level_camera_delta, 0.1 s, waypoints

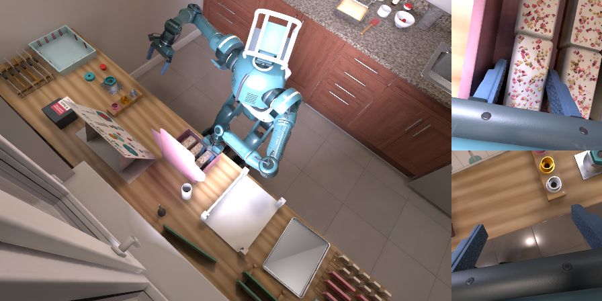R -213 1086 1011, -41 83 -37, -67 0 74, 110. L 71 1322 608, -33 87 -36, -75 -1 66, 52. Base. Camera 1357, 12 89 44, 99 -14 0

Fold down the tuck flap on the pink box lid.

R500500494500499500460 L503463503500500500501 B500500500
